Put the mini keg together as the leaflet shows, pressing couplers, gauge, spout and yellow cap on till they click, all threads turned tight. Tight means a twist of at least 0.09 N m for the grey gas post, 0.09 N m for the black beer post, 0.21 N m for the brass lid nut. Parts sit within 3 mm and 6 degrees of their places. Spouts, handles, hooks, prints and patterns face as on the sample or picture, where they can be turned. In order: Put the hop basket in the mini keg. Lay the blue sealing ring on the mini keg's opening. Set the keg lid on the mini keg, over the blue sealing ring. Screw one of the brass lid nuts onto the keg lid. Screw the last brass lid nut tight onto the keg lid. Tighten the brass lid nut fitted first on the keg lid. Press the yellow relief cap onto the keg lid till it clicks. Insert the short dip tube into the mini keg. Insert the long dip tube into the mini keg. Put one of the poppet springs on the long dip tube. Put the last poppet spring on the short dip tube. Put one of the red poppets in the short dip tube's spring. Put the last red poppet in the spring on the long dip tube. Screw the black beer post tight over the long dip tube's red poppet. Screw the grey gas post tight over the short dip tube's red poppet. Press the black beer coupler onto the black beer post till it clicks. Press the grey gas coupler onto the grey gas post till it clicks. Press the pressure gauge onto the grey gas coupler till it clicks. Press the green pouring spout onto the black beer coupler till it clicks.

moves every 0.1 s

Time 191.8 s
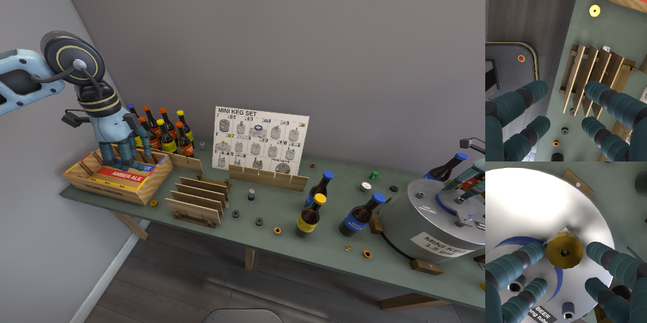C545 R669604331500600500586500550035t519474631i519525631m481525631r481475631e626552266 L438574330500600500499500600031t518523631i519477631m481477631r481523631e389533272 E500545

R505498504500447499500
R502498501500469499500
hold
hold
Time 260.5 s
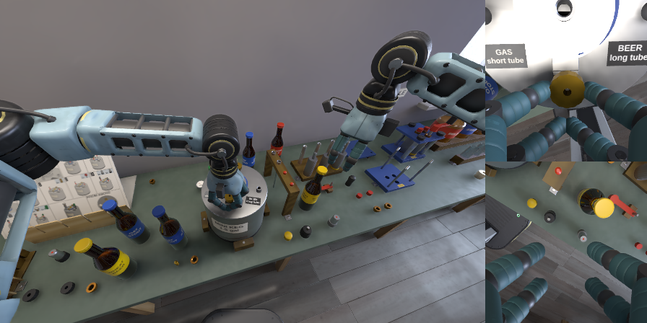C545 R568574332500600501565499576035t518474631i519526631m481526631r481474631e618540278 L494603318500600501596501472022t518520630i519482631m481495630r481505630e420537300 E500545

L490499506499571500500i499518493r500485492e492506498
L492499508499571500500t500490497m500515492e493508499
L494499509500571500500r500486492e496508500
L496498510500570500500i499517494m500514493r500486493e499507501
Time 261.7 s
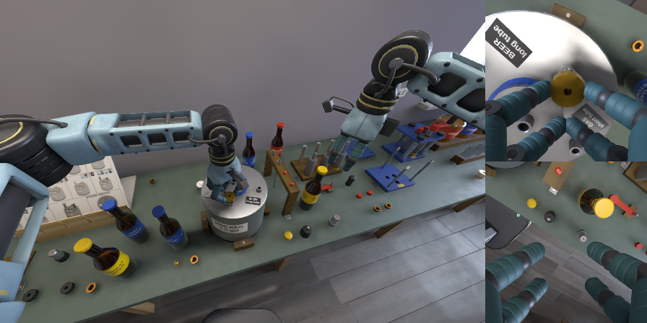C545 R568574332500600501565499576035t518474631i519526631m481526631r481474631e618540278 L493603327500600500417500444023t518521630i519482631m481495630r481506630e420544301 E500545

L503499501500525500500e503533504
hold
L499499499500505500500
L499499499
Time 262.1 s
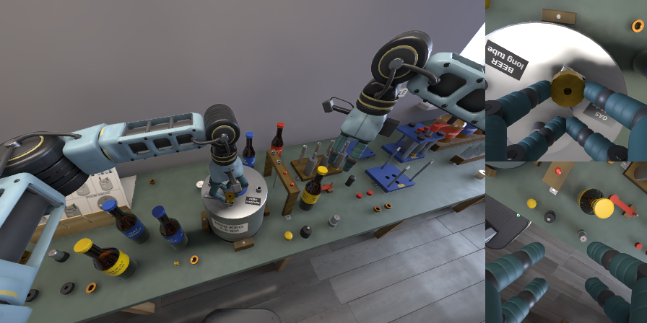C545 R568574332500600501565499576035t518474631i519526631m481526631r481474631e618540278 L494603327500600500407500464023t518521630i519482631m481495630r481506630e421552302 E500545

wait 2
Lt500494499i499511497m500509496r500491496
Lt500499499i500503499m500502499r500498499
Lt500501500i500499500m500498500r500502500
Lt500503500i500497500m500497500r500503500
Lt500506500i500494500m500491500r500509500
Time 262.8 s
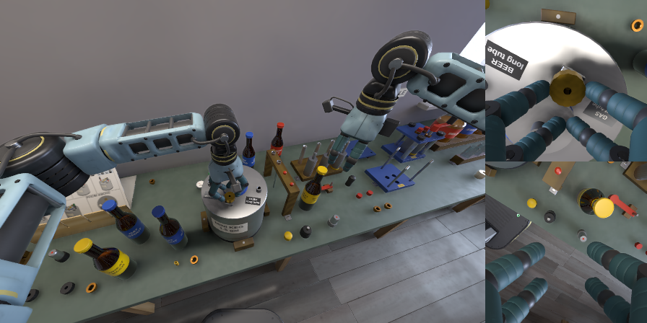C545 R568574332500600500565499576035t518474631i519526631m481526631r481474631e618540278 L494603327500600500407500464029t518523631i519479631m481492630r481508630e421552302 E500545

Lt500509500i500492499m500483500r500516500
Lt500504501i500496500r500515501
Lt500498500i500499500m500489500
Lr500505500
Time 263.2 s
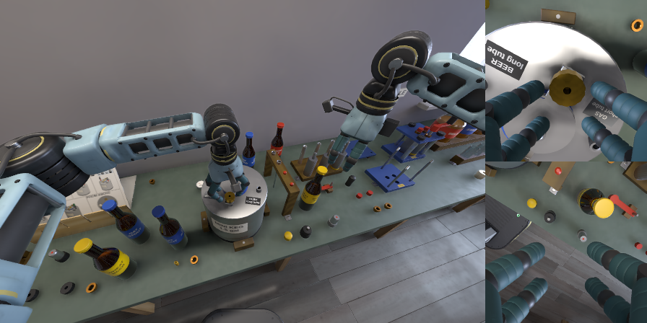C545 R568574332500600500565499576035t518474631i519526631m481526631r481474631e618540278 L494603327500600500407500464039t518528631i519474631m481477631r481523631e421552302 E500545

L499500499500498500500r500503500
L498500498500494500500
L497500498500488500500
L496499497500478500500
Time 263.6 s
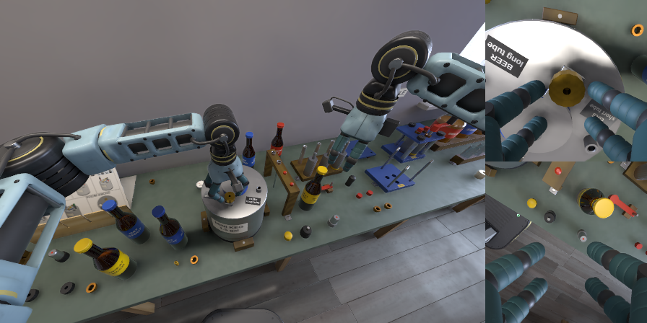C545 R568574332500600500565499576035t518474631i519526631m481526631r481474631e618540278 L493603327500600500410500456036t518526631i519474631m481475631r481525631e421552302 E500545

L494499495500461500500
L493499493500445500500
L493500491500436500500
L494500489500432500500
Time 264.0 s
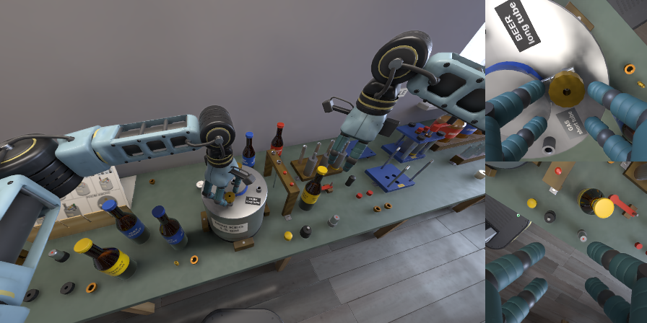C545 R568574332500600500565499576035t518474631i519526631m481526631r481474631e618540278 L491603325500600500453500412036t518526631i519474631m481475631r481525631e419552301 E500545

L496500489500431500500
L498499488500431500500
L500499488500431500500
L502499489500431500500
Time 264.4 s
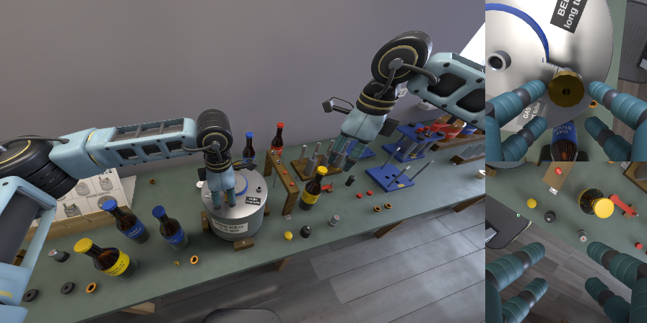C545 R568574332500600500565499576035t518474631i519526631m481526631r481474631e618540278 L491603321500600500532500405036t518526631i519474631m481475631r481525631e417552300 E500545

L505500490500431500500
L507500491500431500500
L508500492500431500500
L509499494500431500500
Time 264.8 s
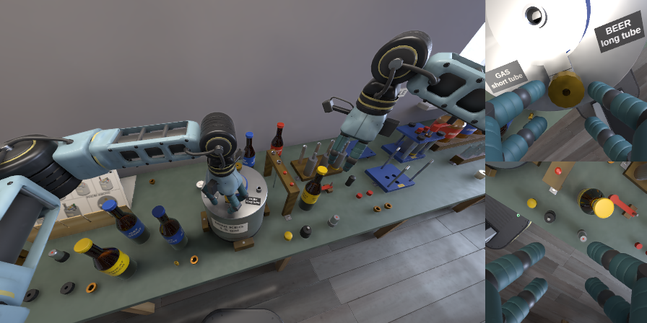C545 R568574332500600500565499576035t518474631i519526631m481526631r481474631e618540278 L493603319500600500586500449036t518526631i519474631m481475631r481525631e419552301 E500545

L509499496500431500500
L510499499500431500500
L510499501500431500500e511497504
L509500503500432500500e509495503
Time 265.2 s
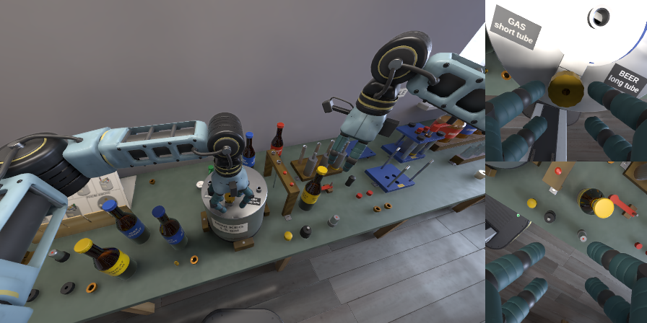C545 R568574332500600501565499576035t518474631i519526631m481526631r481474631e618540278 L497603318500600500593500537036t518526631i519474631m481475631r481525631e422552302 E500545

L508500505500431500500e509496503
L507500506500431500500
L505499508501431500500
L503499508501431500500
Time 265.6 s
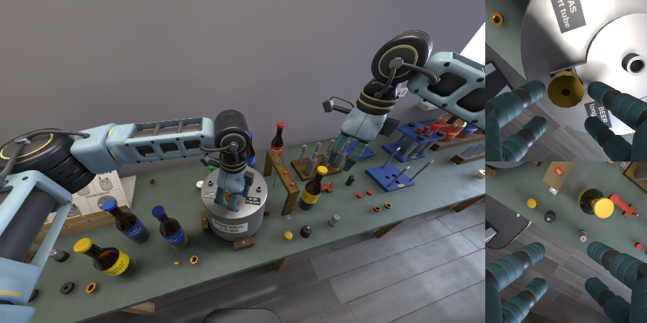C545 R568574332500600500565499576035t518474631i519526631m481526631r481474631e618540278 L499602321500600500546500589036t518526631i519474631m481475631r481525631e425551303 E500545

L501499509501431500500
L499499510500431500500
L497500510500432500500
L495500509500432500500
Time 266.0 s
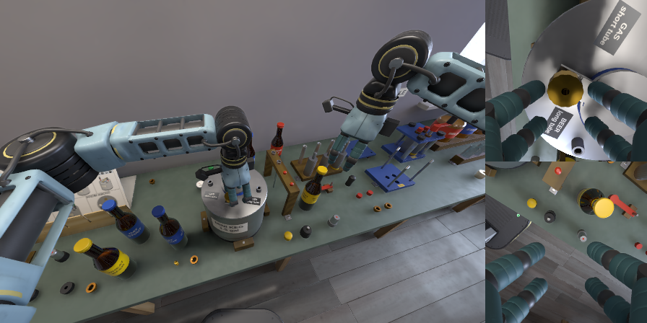C545 R568574332500600501565499576035t518474631i519526631m481526631r481474631e618540278 L499602325500600500458500591036t518526631i519474631m481475631r481525631e426550304 E500545

L493500507500431500500
L491499506500431500500
L490499504500431500500
L490499503500437500500
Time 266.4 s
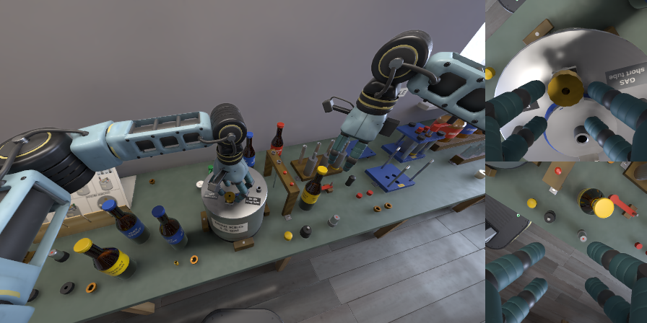C545 R568574332500600500565499576035t518474631i519526631m481526631r481474631e618540278 L497602327500600500409500541036t518526631i519474631m481475631r481525631e424550303 E500545

L493500501501456500500
L495500500501476500500
L498500499500490500500
hold
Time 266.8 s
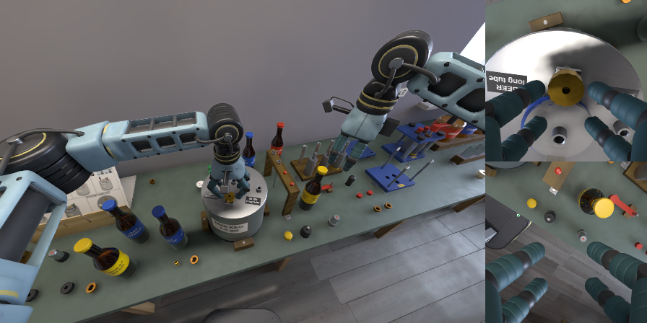C545 R568574332500600500565499576035t518474631i519526631m481526631r481474631e618540278 L495602327500600500400500502036t518526631i519474631m481475631r481525631e423550303 E500545

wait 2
L499500498
Lt500495500i500506500m500505500r500494500
Lt500489500i500512500m500511500r500489500
Lt500492500i500508500m500508500r500492500
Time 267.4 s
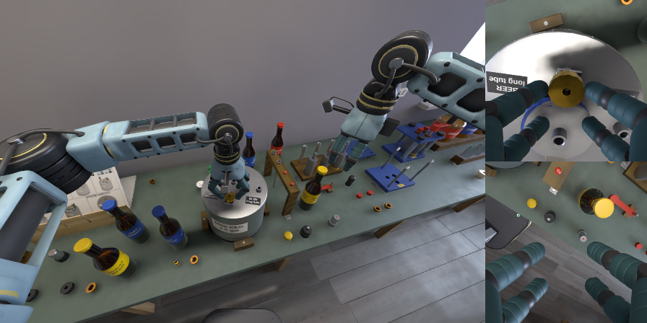C545 R568574332500600500565499576035t518474631i519526631m481526631r481474631e618540278 L495603327500600500400500501027t518521631i519479631m481479631r481521631e423550303 E500545

L499500499t500498499i500505498m500504499r500495498
Lt500495497i500511495m500507497r500492496
Lt500491496i500516493m500511495r500488495
L499500499500501500500r500491496
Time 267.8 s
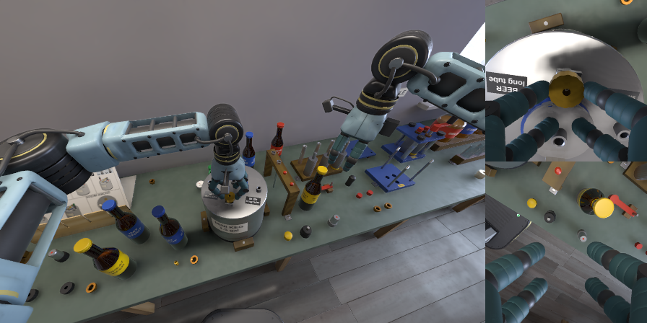C545 R568574332500600500565499576035t518474631i519526631m481526631r481474631e617540278 L495603327500600500400500502024t518520630i519480631m481488628r481511628e423550303 E500545

L499499499500503500500t500489497i500517494m500508497r500492497
L500499498500509500500r500496499
L503499498501527500500
L506499497501548499500
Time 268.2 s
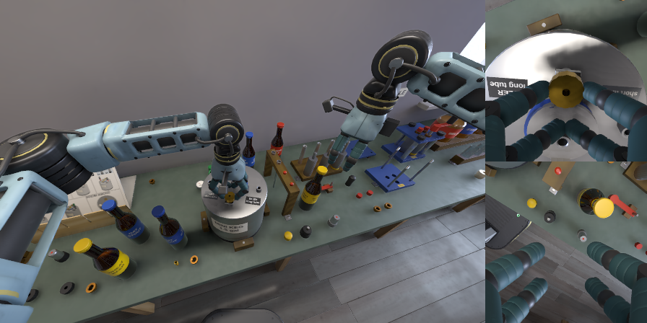C545 R568574332500600500565499576035t518474631i519526631m481526631r481474631e618540278 L496603327500600500401500513024t518520630i519480631m481493626r481506627e423550303 E500545

L508499495500562500500
L508499493500567500500
L507500491500569500500
L505499489500570500500
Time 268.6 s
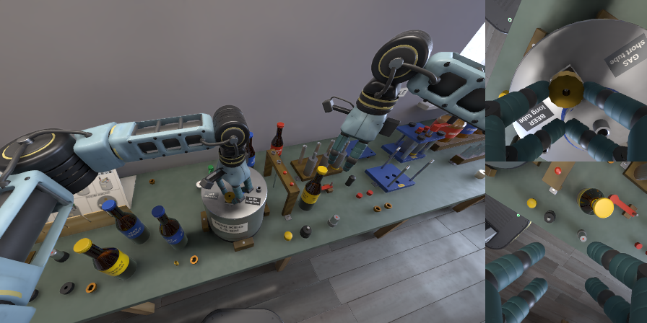C545 R568574332500600500565499576035t518474631i519526631m481526631r481474631e617540278 L499603325500600500437500577023t518520630i519480631m481493627r481506627e425551303 E500545

L503499488500570500500e500498500
L501499488500570500500
L499499488500569500500
L497500488500569500500
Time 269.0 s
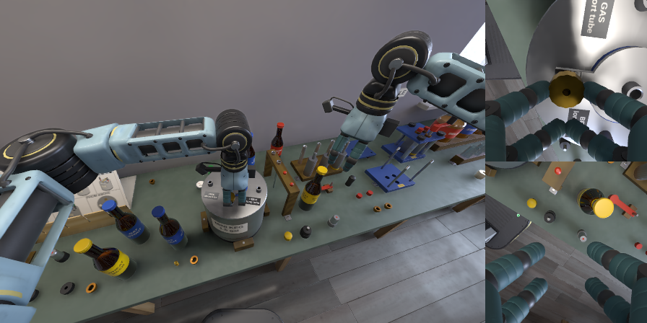C545 R568574332500600500565499576035t518474631i519526631m481526631r481474631e618540278 L500603322500600500514500599023t518520630i519481631m481493627r481506627e425551303 E500545

L494500489500569500500
L492499490500570500500
L491499491500570500500
L490499493500569500500
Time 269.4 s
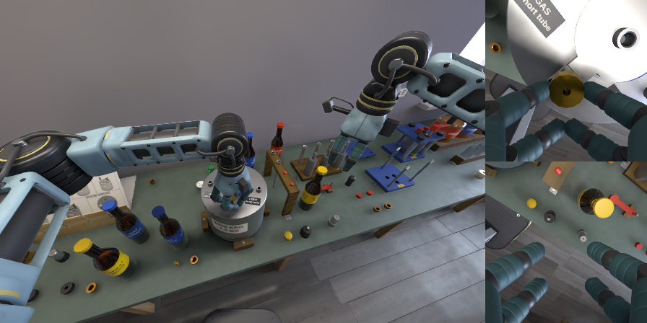C545 R568574332500600500565500576035t518474631i519526631m481526631r481474631e618540278 L498603319500600500576500565023t518520630i519481631m481493627r481506627e423552303 E500545

L489500495500569500500
L488500497500569500500
L488500500500570500500
L489499502500570500500
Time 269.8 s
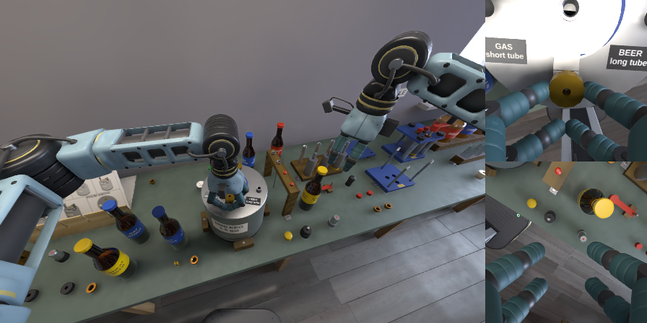C545 R568574332500600500565499576035t518474631i519526631m481526631r481474631e618540278 L494603318500600500598500480023t518520630i519481631m481493627r481506627e419552301 E500545

L490499504500570500500
L491499506500570500500
L493500507500570500500
L494500508500569500500
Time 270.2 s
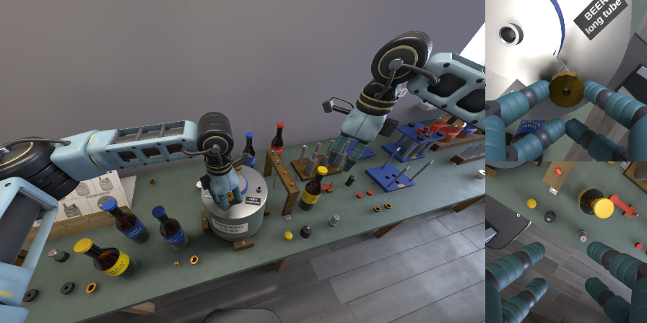C545 R568574332500600500565499576035t518474631i519526631m481526631r481474631e618540278 L491603320500600500551500414023t518520630i519480631m481493627r481506627e417553300 E500545

L497500509500569500500e501499501
L499499509501570500500e503497501
L501499509501570500500
L503499509501570500500
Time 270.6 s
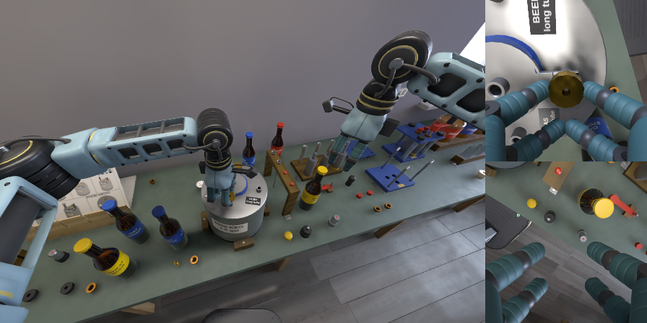C545 R568574332500600500565499576035t518474631i519526631m481526631r481474631e618540278 L491603324500600500473500404023t518520630i519480631m481493627r481506627e418552301 E500545

L505500508500570500500
L506500506500566500500
L505500503500547500500
L502499501
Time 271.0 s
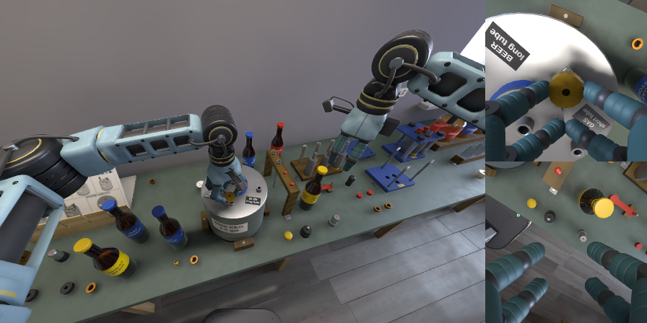C545 R568574332500600501565499576035t518474631i519526631m481526631r481474631e618540278 L493603326500600500414500448023t518520630i519480631m481493627r481506627e420553302 E500545

L500499499500509500500
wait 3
Lt500495499i500509498m500501500r500499500
Lt501500500i500499500m500499500r500499500
Lt500502500i500498500m500498500r500502500
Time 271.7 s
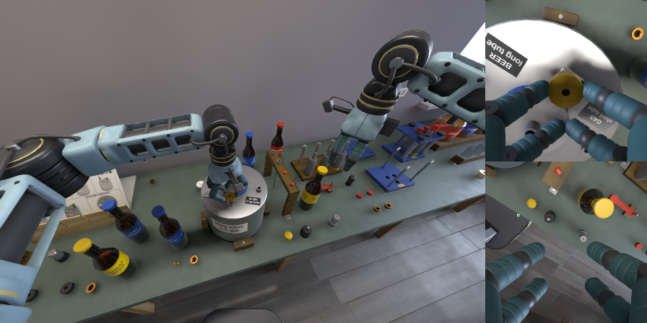C545 R568574332500600500565499576035t518474631i519526631m481526631r481474631e618540278 L493603326500600500411500455025t518520631i519479631m481492627r481507627e421553302 E500545

L499500499t500504500i500496500m500496500r500504500
Lt500506500i500496500m500490502r500512502
Lt500504500i500496500m500488503r500514503
Lt500501500i500499500m500488503r500513503
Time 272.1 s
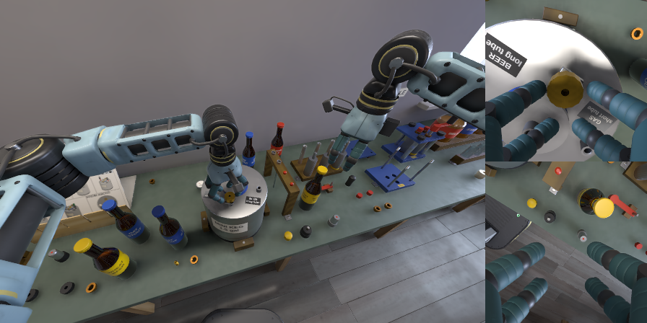C545 R568574332500600501565499576035t518474631i519526631m481526631r481474631e618540278 L493603327500600500411500455034t519525631i519475631m481486628r481513628e421553302 E500545

Lr500509502
L499499499500499500500m500495502
L499499499500497500500m500497501r500503501
L498499498501492500500m500498501
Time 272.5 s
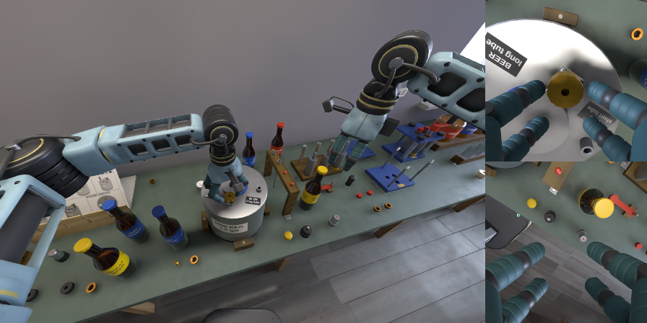C545 R568574332500600500565499576035t518474631i519526631m481526631r481474631e618540278 L493603327500600499411500454035t519525631i519474631m481476631r481524631e421553302 E500545

L498500498501486500500
L496500496500472500500m500499500r500501500
L494500494500454500500
L493499491500439500500
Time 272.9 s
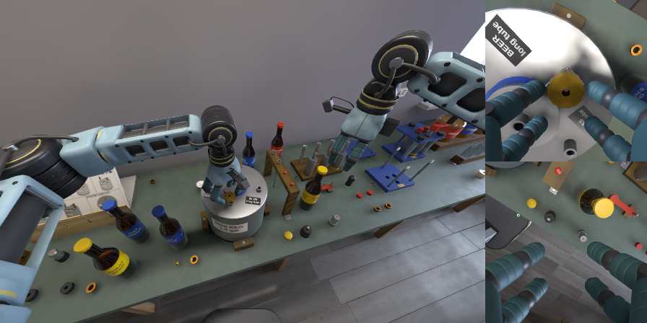C545 R568574332500600500565499576035t518474631i519526631m481526631r481474631e618540278 L492603326500600500429500430035t519525631i519474631m481475631r481525631e419553301 E500545

L494499489500431500500
L496499488500428500500
L498500488500427500500e496498499
L501500488500427500500e499496499
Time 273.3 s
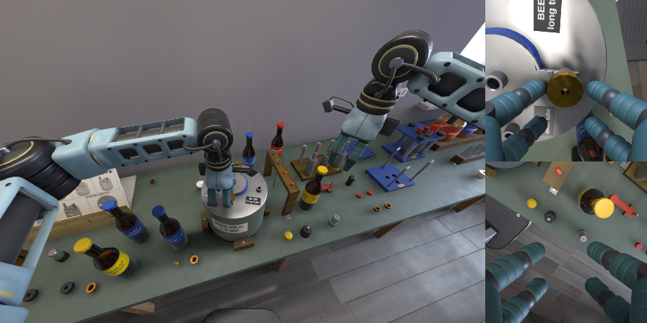C545 R568574332500600500565499576035t518474631i519526631m481526631r481474631e618540278 L491603322500600500503500400035t519525631i519474631m481475631r481526631e418553301 E500545

L503500489500427500500
L505499489500427500500
L507499490500427500500
L509500492500427500500
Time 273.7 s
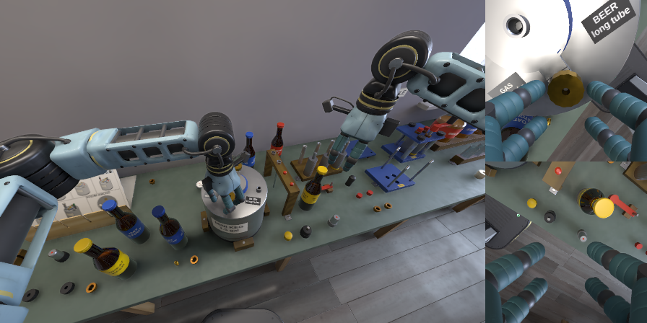C545 R568574332500600500565499576035t518474631i519526631m481526631r481474631e618540278 L492603319500600500578500437035t519525631i519474631m481475631r481526631e418552301 E500545

L510500495500427500500
L510500498500427500500
L510500500500427500500
L510499502500427500500
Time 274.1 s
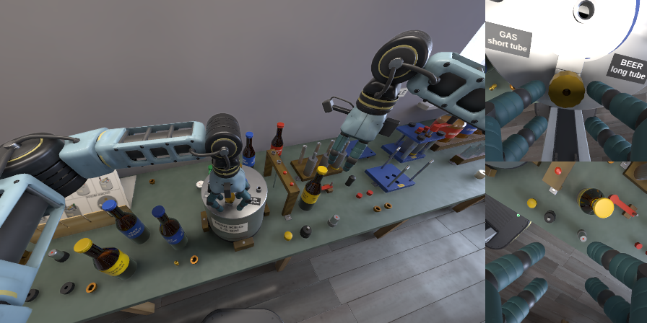C545 R568574332500600501565499576035t518474631i519526631m481526631r481474631e618540278 L496603318500600500598500518035t519525631i519474631m481475631r481526631e421552302 E500545

L509499504500427500500
L508499506501427500500
L506500507501427500500
L504500509500427500500e507496502
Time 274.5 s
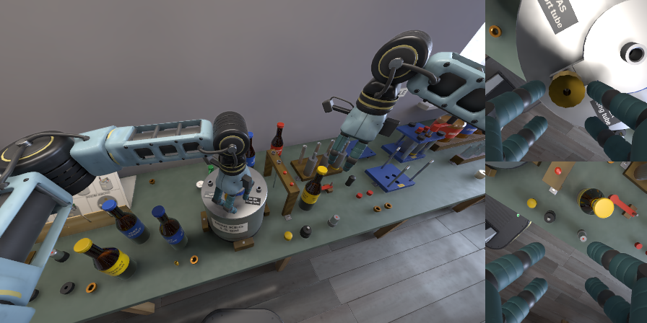C545 R568574332500600501565499576035t518474631i519526631m481526631r481474631e618540278 L499603320500600500550500586035t519525631i519474631m481475631r481526631e424552303 E500545

L502500510500427500500
L499499511500427500500
L497499510500427500500
L494499509500427500500
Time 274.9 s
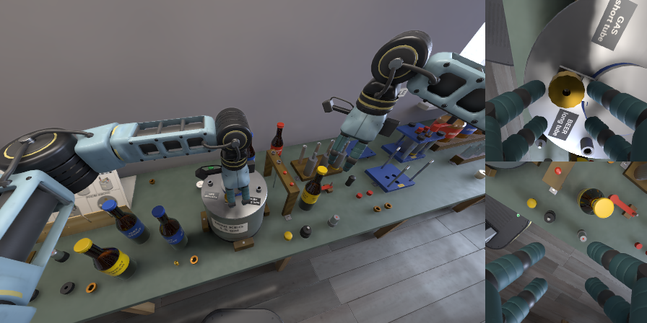C545 R568574332500600501565499576035t518474631i519526631m481526631r481474631e618540278 L499603324500600500467500594035t519525631i519474631m481475631r481526631e426551304 E500545

L492500508500427500500
L491500506501428500500
L489500504501428500500
L490499502500439500500
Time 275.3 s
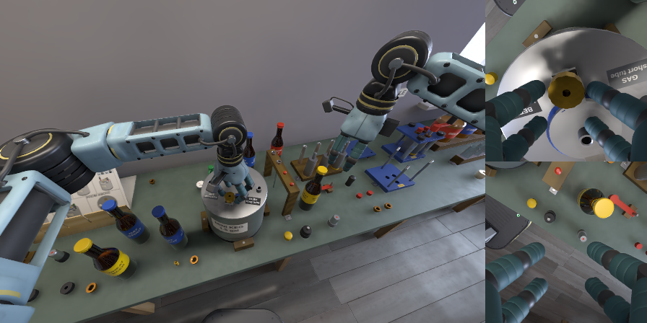C545 R568574332500600500565499576035t518474631i519526631m481526631r481474631e618540278 L497603326500600500412500547035t519525631i519474631m481475631r481526631e424551303 E500545

L493499501500460500500
L496499500500480500500
hold
hold
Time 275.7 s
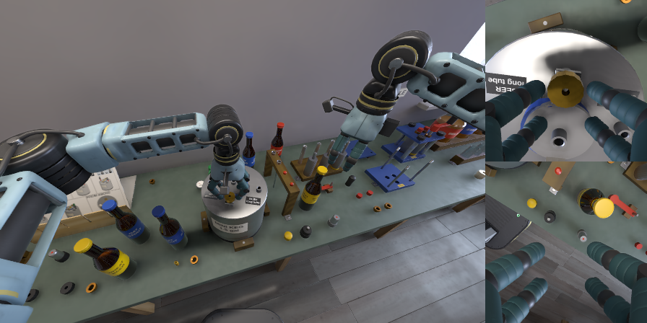C545 R568574332500600500565499576035t518474631i519526631m481526631r481474631e618540278 L495603327500600500400500502035t519525631i519474631m481475631r481526631e423551303 E500545

hold
hold
Lt500489501i500511500m500511500r500489500
Lt500498500i500505499m500505499r500496499
Lt500497500i500504500m500503500r500497500
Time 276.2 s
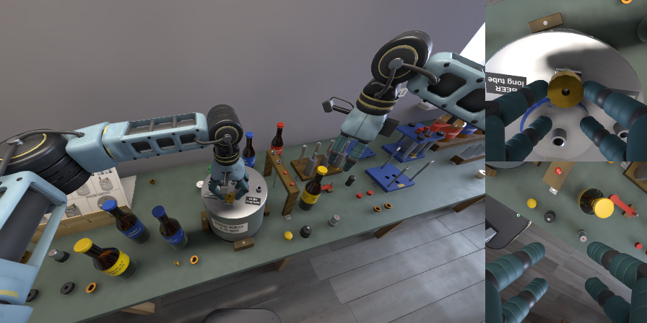C545 R568574332500600500565499576035t518474631i519526631m481526631r481474631e618540278 L495603327500600500400500502027t519521632i519478632m481480631r481520631e423551303 E500545

Lt500500499i500501499m500505500r500496500
Lm500504501
Lm500504500
Li500503500r500499500
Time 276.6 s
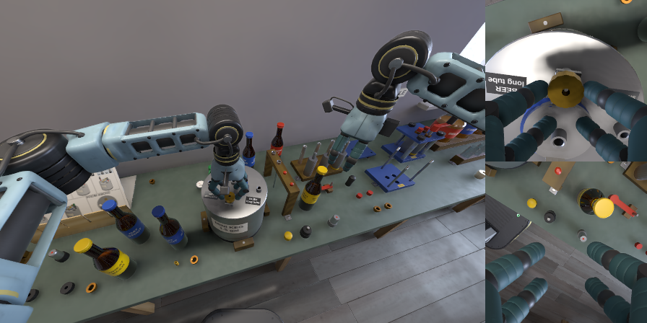C545 R568574332500600500565499576035t518474631i519526631m481526631r481474631e618540278 L495603327500600500400500502028t519521631i519478631m481484631r481517631e423551303 E500545

Lt500495499i500509498m500507498r500494498
Lt500491497i500515495m500512495r500488495
Lt500489496i500518493m500514493r500486494
L500500499500501500500t500490497i500517494m500510495
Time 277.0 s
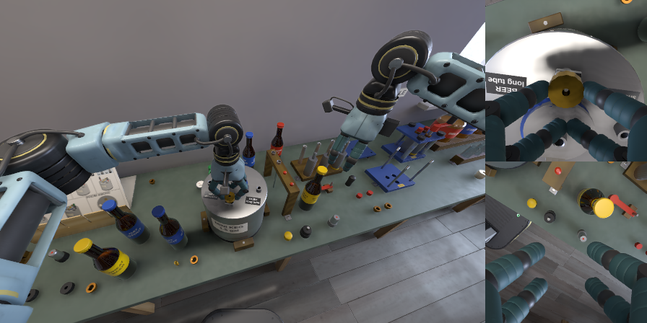C545 R568574332500600500565499576035t518474631i519526631m481526631r481474631e618540278 L495603327500600500400500502024t519520630i519480631m481494627r481507627e422551302 E500545

L500499499500504500500t500489497i500518494r500494498
L502499498500517500500
L505499497500538500500
L508500496500556500500
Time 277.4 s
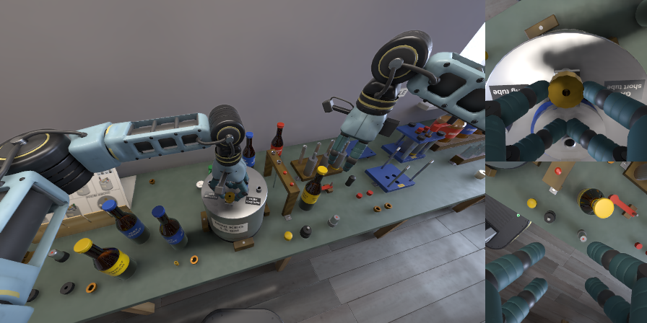C545 R568574332500600500565499576035t518474631i519526631m481526631r481474631e618540278 L496603327500600500404500529024t519520631i519480631m481494627r481507627e423551303 E500545

L509500494500565500500
L508499492500568500500
L506499490500569500500
L504499489500570499500
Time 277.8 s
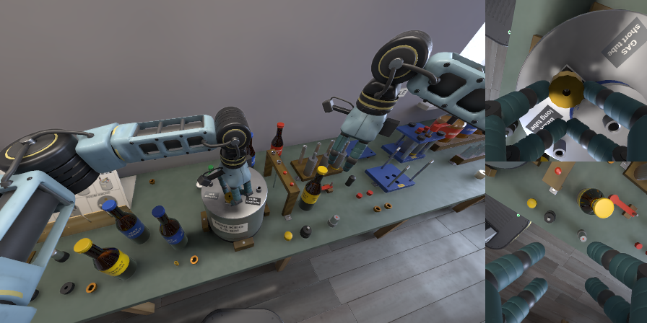C545 R568574332500600500565499576035t518474631i519526631m481526631r481474631e618540278 L499603324500600500454500589024t519520631i519480631m481494627r481507627e426551303 E500545

L502500488500570499500
L500500488500570500500
L498500488500569500500
L496499488500569500500e494498498
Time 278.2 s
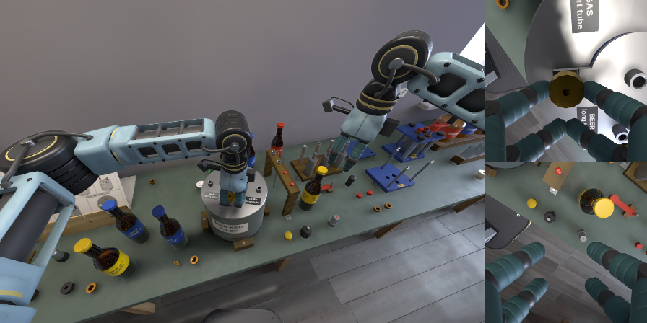C545 R568574332500600500565499576035t518474631i519526631m481526631r481474631e618540278 L499603321500600500533500594024t519520631i519480631m481494627r481507627e425552303 E500545

L494499489500569500500
L492500491500570500500
L491500492500570500500
L489500494500570500500
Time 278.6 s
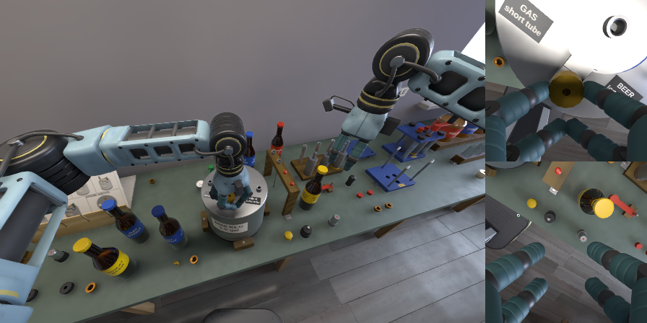C545 R568573332500600500565499576035t518474631i519526631m481526631r481474631e618540278 L497603318500600500592500540024t519520631i519480631m481494627r481507627e423551303 E500545

L489499496500569500500
L489499498500569500500
L489500501500569500500
L489500503500570500500
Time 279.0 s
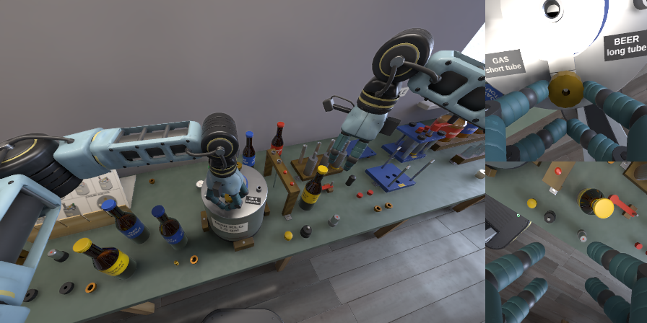C545 R568573332500600500565499576035t518474631i519526631m481526631r481474631e618540278 L493603318500600500592500460024t519519631i519480631m481494627r481507627e419552301 E500545

L490500505500570500500
L492500506500570500500e495499498
L494500508500570500500e498498499
L496500509500570500500
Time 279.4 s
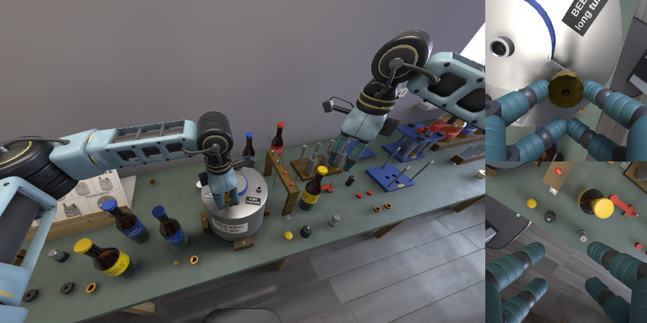C545 R568574332500600500565499576035t518474631i519526631m481526631r481474631e618540278 L491603321500600500533500406024t519519631i519480631m481494627r481507627e417553300 E500545

L498500509500570500500
L500499509500569500500
L502500509500569500500
L504500508501570500500
